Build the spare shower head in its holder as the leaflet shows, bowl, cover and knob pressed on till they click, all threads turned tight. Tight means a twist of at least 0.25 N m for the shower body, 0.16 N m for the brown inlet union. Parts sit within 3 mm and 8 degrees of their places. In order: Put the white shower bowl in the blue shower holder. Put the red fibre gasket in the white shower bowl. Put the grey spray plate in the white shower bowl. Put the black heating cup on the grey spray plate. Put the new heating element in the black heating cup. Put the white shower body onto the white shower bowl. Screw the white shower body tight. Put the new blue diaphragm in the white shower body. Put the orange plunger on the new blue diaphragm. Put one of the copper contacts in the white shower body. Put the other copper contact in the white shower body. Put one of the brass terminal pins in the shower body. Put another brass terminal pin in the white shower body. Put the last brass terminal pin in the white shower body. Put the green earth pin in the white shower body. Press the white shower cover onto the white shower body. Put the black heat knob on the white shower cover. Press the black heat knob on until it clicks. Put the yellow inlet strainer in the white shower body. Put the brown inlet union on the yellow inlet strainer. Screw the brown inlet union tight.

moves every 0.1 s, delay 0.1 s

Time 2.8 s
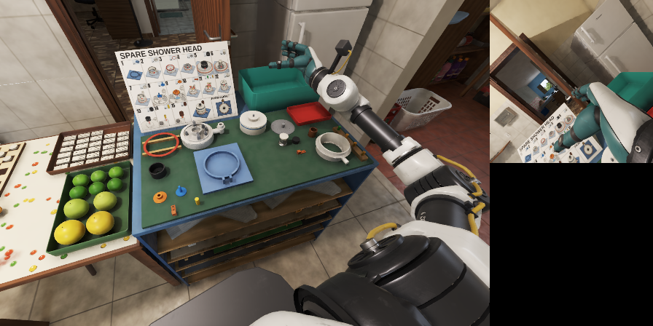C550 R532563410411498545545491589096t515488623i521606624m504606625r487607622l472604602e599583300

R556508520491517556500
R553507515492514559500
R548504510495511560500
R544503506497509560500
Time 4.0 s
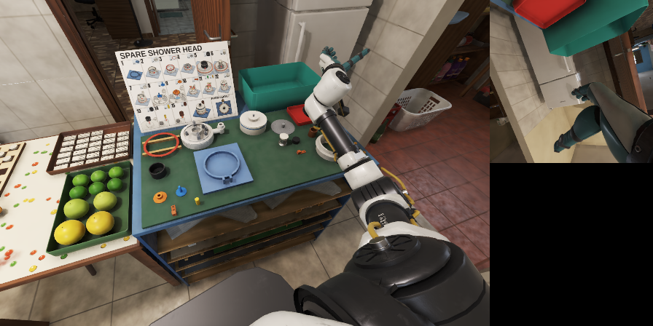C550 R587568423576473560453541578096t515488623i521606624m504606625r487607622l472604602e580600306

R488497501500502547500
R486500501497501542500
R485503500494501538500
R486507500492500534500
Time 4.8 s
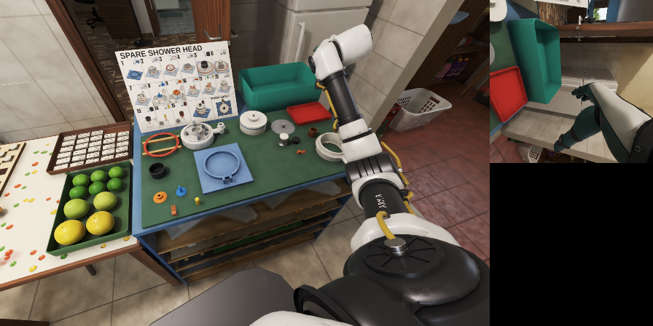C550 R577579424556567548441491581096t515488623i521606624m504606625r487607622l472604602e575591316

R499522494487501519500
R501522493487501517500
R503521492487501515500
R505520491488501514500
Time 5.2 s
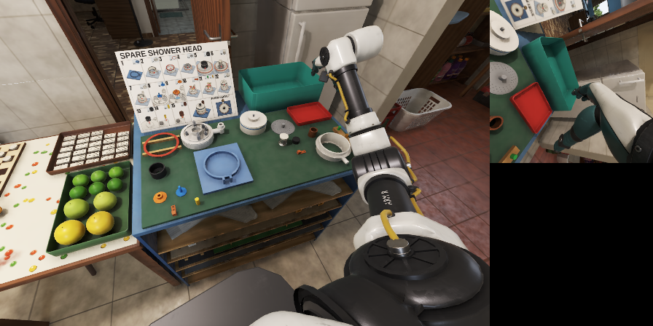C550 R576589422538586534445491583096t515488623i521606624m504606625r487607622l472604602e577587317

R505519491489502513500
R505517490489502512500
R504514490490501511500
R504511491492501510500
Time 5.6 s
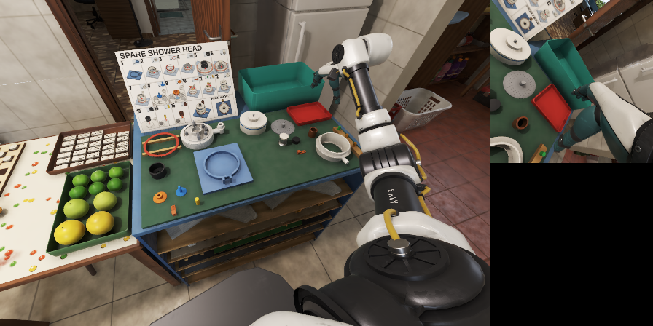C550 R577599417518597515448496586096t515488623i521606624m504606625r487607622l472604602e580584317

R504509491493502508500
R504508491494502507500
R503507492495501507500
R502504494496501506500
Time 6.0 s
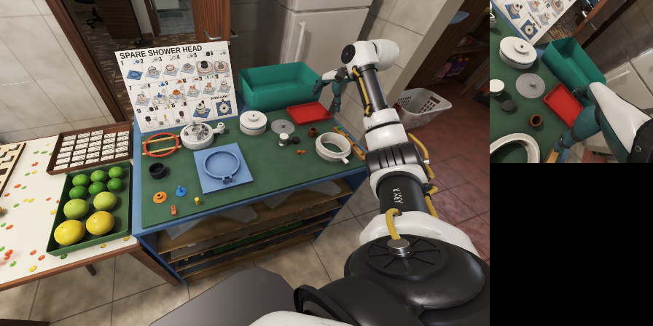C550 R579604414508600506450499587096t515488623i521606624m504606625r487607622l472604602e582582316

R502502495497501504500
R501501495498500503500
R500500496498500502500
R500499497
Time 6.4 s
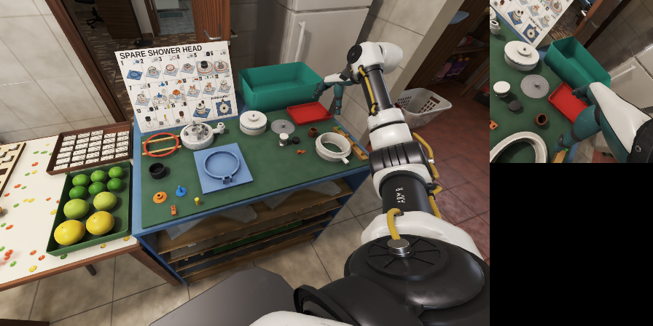C550 R579606412500600500451500587096t515488623i521606624m504606625r487607622l472604602e584581316

hold
hold
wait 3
R499496497
R499496496
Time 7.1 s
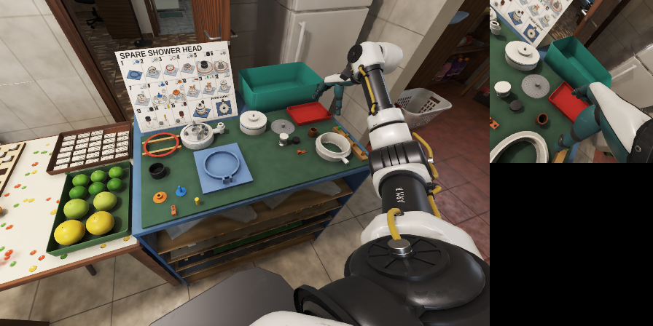C550 R579606412500600500451500587096t515488623i521606624m504606625r487607622l472604602e583581316

hold
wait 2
Rt500499500i500502500
Rt500492497i500509496m500505498r500502499
R499497498t498485492i500519489m500514492r500510495l499505497
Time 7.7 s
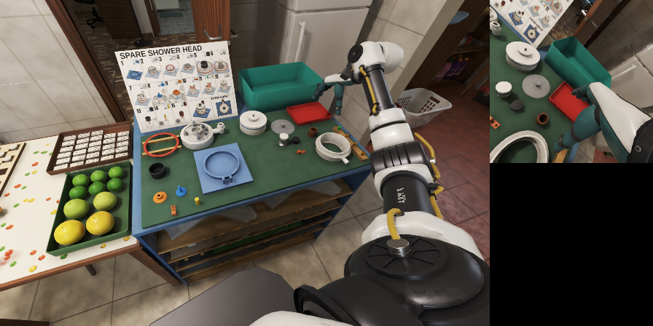C550 R579606412500600500451500587096t515488623i521606624m504606625r487607622l472604602e584581316

Rt499480487i500523485m500517489r500514491l499510493
Rt502483487i500517487m500516488r500520485l498517485
Rt503490490i500510490m500512490l499513488
Rt502495495i500504494m500508493r500510491
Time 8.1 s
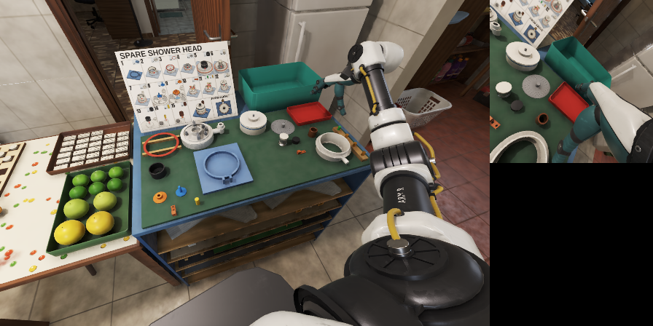C550 R579606412500600500451500587096t514468612i521626613m504623615r487620613l471614596e584581316

Rt498498497i500502496m500504496l500504495
Rt499499499l499504495
Rl499504495 B500505495
B502518483
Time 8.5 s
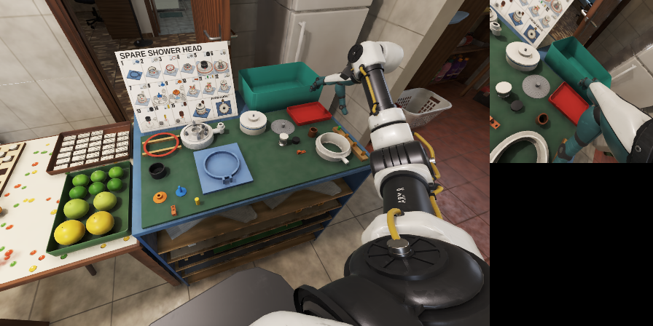C550 R579606412500600500451500587096t515464606i521630607m504630608r487630604l471620589e584581316

Rl499504496 B504533469
B505544459
Rl499503496 B505549455
B505546458
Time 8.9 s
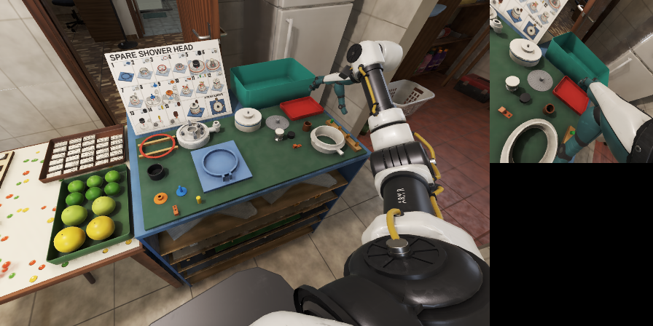C550 R578605411500600500451500587096t515463606i521630607m504630608r487630604l470624585e583581314

Rl500501499 B504535468
B502518482
hold
hold
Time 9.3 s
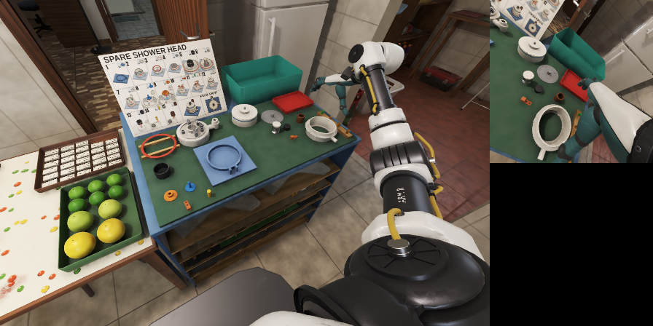C550 R581605412500600500451500587096t516463606i521630607m504630608r487630604l469626583e587581318

hold
hold
hold
hold
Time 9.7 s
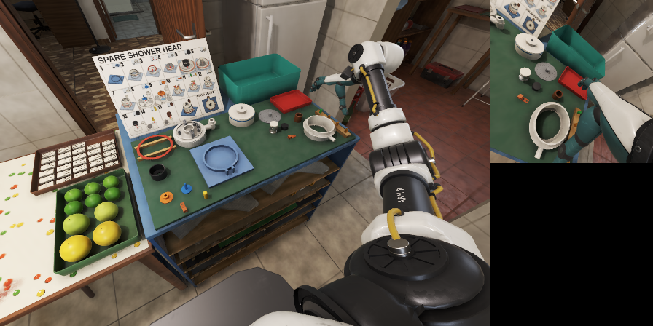C550 R579606411499600499451500587096t516463606i521630607m504630608r487630604l469625583e583581315

hold
hold
hold
R500500498t500501501i500499501m500499501r500499501l500499502
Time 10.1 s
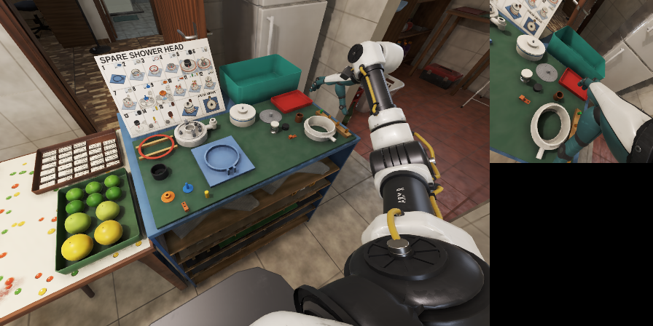C550 R579606412500600500451500587096t516463606i521630607m504630608r487630604l469625583e584581316

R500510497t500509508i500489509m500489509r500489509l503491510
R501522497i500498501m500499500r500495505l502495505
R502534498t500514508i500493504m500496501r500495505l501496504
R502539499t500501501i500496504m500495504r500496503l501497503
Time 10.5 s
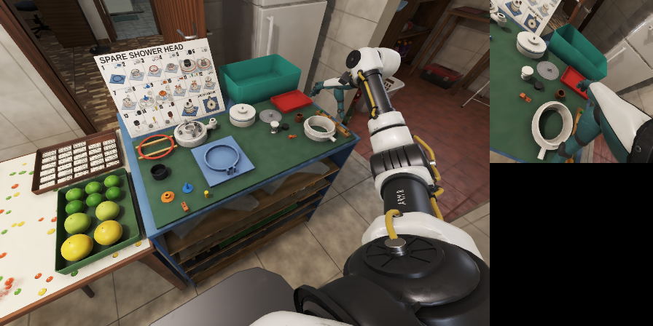C550 R580609411500600500451500587096t515468610i521625611m504625613r487625609l471621588e585582314

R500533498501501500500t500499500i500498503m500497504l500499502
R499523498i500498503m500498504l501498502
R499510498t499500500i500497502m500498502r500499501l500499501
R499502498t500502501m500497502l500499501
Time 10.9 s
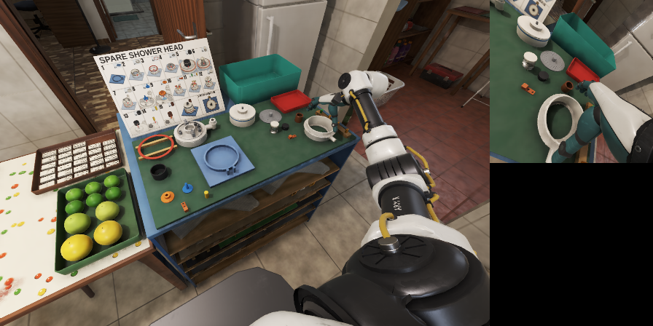C550 R580626411500600500452500588096t515472614i521622614m504622615r487620613l472618592e584587312

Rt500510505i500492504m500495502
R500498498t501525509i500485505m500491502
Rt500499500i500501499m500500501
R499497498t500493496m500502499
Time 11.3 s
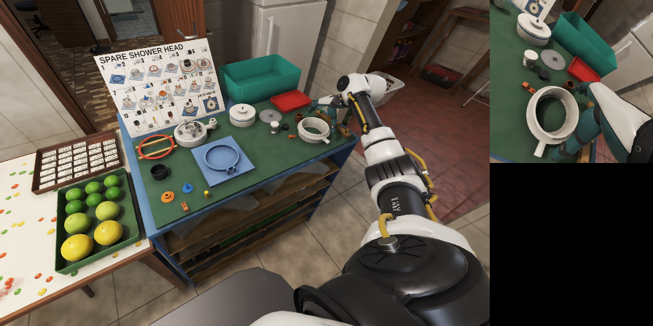C550 R580627411500600500452500588096t515482619i521613619m504617618r487620613l472616593e584588312

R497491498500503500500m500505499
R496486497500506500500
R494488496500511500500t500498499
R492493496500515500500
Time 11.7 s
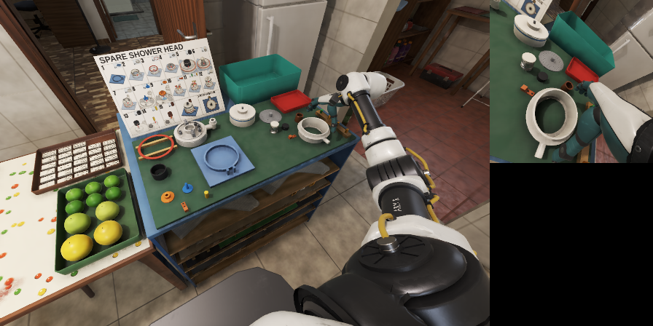C550 R579624411500600500456500590096t515475615i521618616m504619617r487620613l472616593e585588311

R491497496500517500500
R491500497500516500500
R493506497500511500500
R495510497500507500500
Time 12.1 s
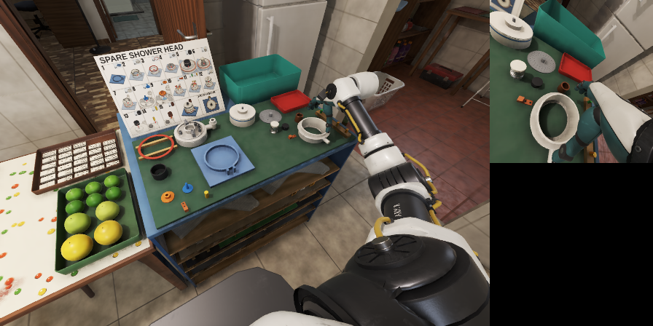C550 R576623410500600500478500598096t515475615i521618616m504620617r487620613l472616593e586591308

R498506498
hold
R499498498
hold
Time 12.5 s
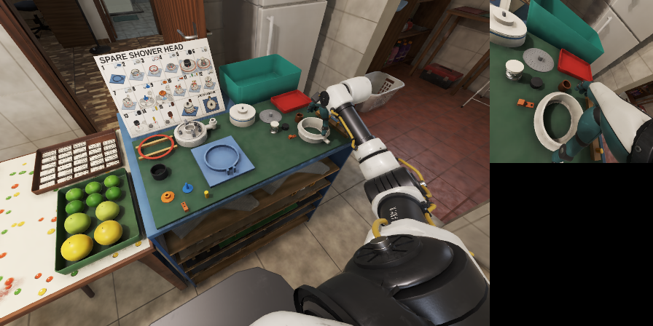C550 R575626410500600500484500599096t515475615i521618616m504620617r487620613l472616593e585593307

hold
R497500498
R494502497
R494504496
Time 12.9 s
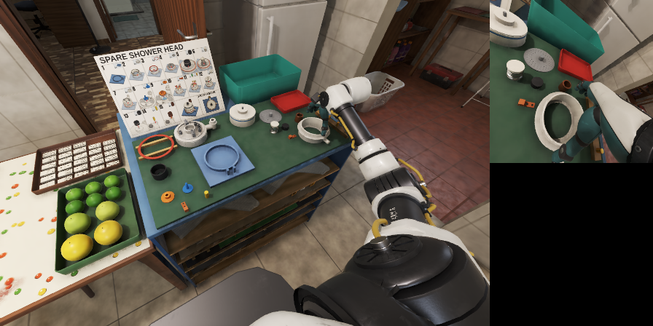C550 R575627410500600500484500599096t515475615i521618616m504620617r487620613l472616593e585594307

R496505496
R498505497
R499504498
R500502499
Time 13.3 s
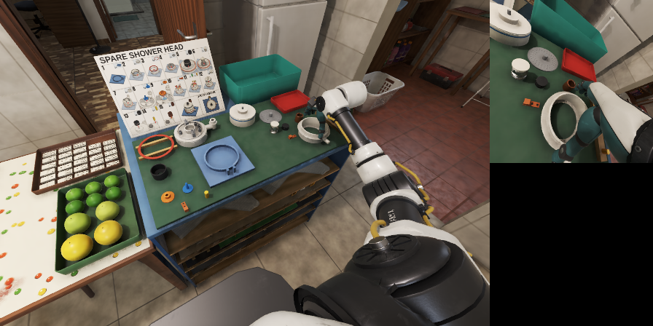C550 R573630409500600500484500599096t515475615i521618616m504620617r487620613l472616593e585595306

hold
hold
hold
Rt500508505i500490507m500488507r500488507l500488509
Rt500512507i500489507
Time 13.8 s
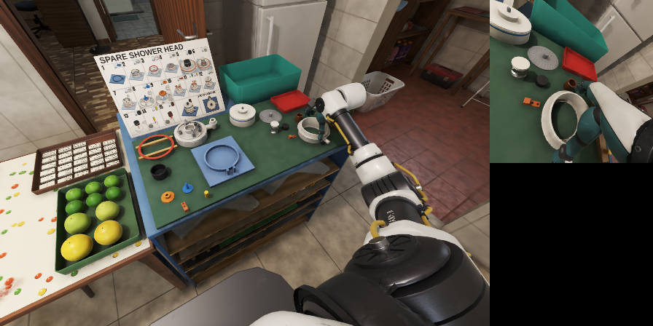C550 R573631409500600500484500599096t515475615i521618616m504620617r487620613l472616593e584596306

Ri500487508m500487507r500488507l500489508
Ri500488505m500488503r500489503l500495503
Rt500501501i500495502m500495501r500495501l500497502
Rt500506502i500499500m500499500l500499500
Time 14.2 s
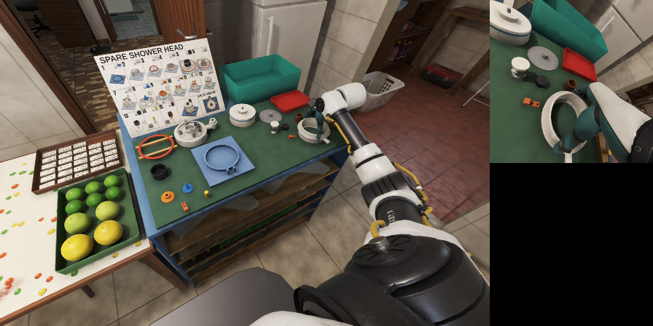C550 R573630409500600500484500599096t515484621i521607624m504608625r488606621l472603603e584596306

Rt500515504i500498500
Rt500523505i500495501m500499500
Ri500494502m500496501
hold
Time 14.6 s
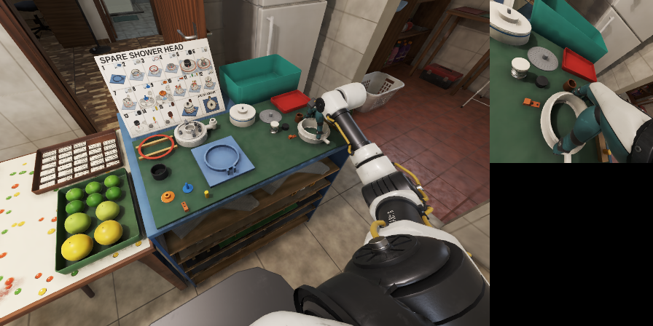C550 R573630409500600500484499599096t515485622i521606624m504607625r487604621l473599605e585596306

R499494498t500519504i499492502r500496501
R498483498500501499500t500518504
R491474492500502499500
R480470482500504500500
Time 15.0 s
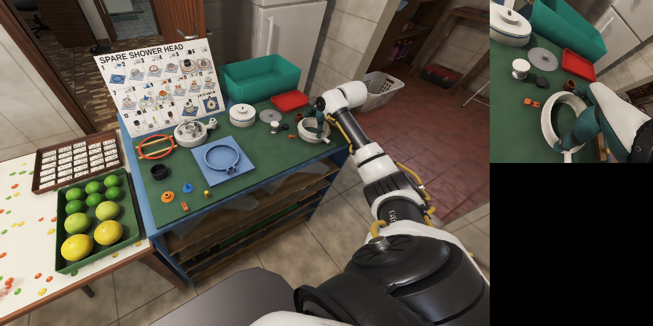C550 R573628409500600500485500599096t515486622i521607624m504607625r487604621l473598605e585595306

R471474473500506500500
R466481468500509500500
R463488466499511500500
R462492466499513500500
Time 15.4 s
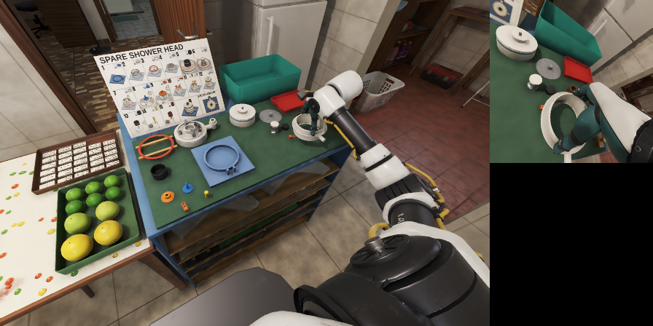C550 R561618399501600501494499600096t515485622i521606624m504606625r487603622l473598605e590594302

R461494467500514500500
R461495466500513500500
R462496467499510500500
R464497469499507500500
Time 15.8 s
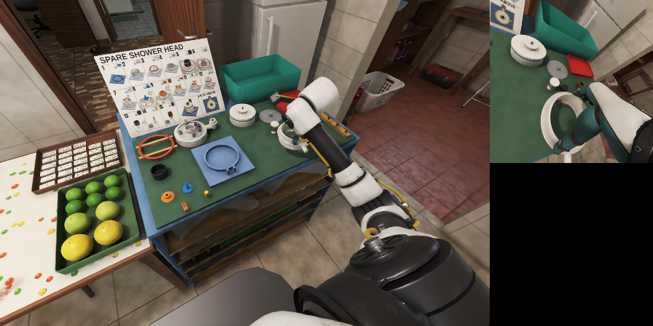C550 R546616385500600501513499599096t515485622i521606624m504606625r487603622l473598605e578607300

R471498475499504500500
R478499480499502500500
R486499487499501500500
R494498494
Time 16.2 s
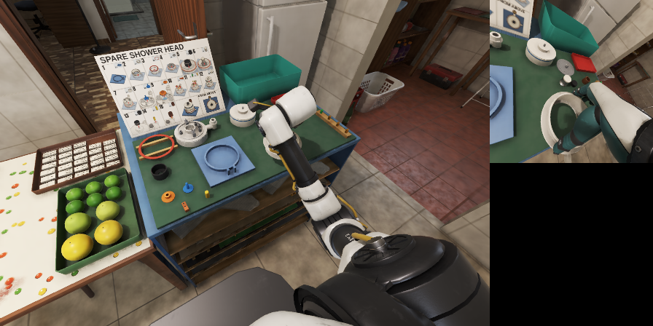C550 R533615374500600500521500598096t515485622i521606624m504606625r487603622l473599605e558619297

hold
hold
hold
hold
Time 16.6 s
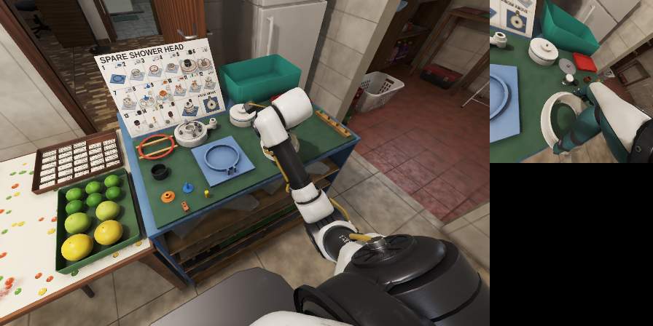C550 R532615373500600500521500598096t515485622i521606624m504606625r487603622l473599605e555620297

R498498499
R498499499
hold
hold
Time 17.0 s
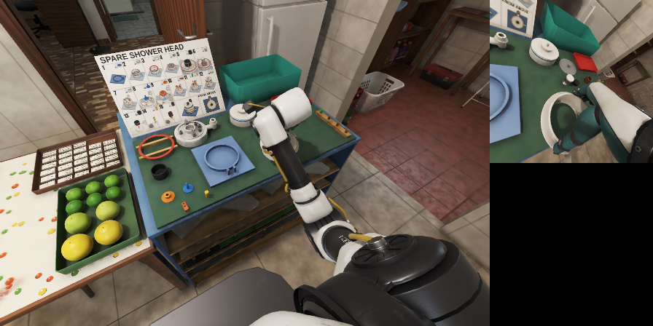C550 R532616373500600500521500598096t515485622i521606624m504606625r487603622l472599605e555620297

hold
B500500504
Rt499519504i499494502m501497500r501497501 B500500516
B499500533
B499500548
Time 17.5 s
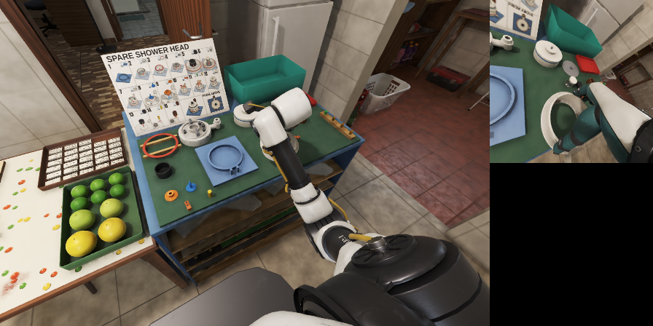C550 R532616373500600500521500598096t515485622i521606624m504606625r487603622l472599605e555620296

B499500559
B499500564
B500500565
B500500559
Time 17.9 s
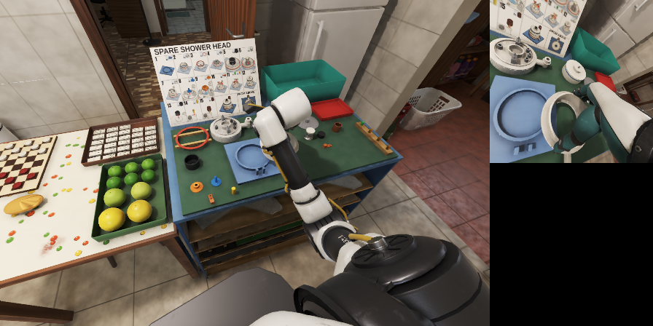C550 R531616373500600500521500598096t515486622i521607624m504607625r487604622l472599605e556620295

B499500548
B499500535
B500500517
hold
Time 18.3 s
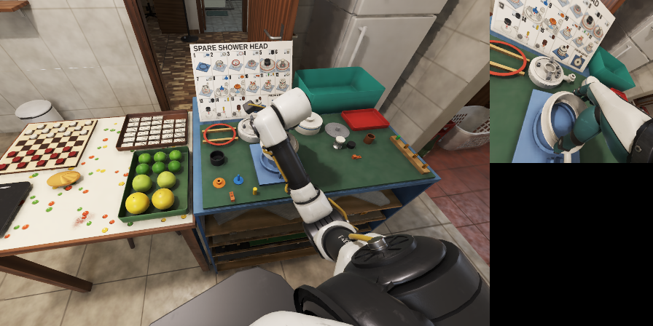C550 R532616373500600500521500598096t515486622i521607624m504607625r487604622l472600605e555620296

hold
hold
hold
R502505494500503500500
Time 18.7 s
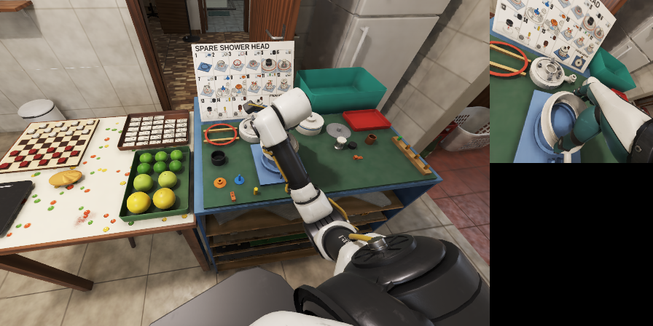C550 R532616373500600500521500598096t515486622i521607624m504607625r487604622l472600605e555620297

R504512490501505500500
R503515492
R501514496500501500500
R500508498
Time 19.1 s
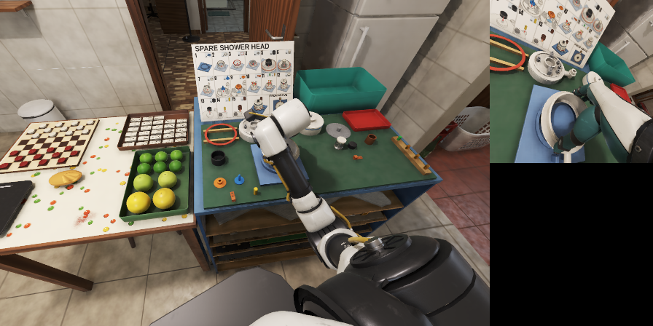C550 R533621371500600500525500597096t515486622i521607624m504607625r487604622l472600605e556623292

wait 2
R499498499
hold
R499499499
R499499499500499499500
